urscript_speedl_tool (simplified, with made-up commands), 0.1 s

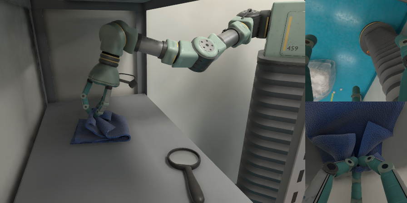R -176 255 611, -29 94 -18, -31 -26 -91, 4, tips 0 -4 147, 8 8 147, -12 8 146. L 564 124 475, 0 100 0, -90 0 44, 142, tips 0 82 147, 71 -41 147, -71 -41 147. Camera 1275, 0 34 94, 100 0 0

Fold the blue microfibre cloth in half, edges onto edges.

right: speedl(in_tool([-0.011, 0.001, 0.021, 0.00, 0.00, 0.00]), a=5)
right: rq_move(255)
right: set_thumb([0.000, 0.000, 0.000])
right: set_index([0.000, 0.000, 0.000])
right: set_middle([0.000, 0.000, 0.000])
left: speedl(in_tool([0.001, 0.007, 0.000, 0.00, 0.00, 0.00]), a=5)
left: rq_move(0)
left: set_thumb([0.000, 0.000, 0.000])
left: set_index([0.000, 0.000, 0.000])
left: set_middle([0.000, 0.000, 0.000])
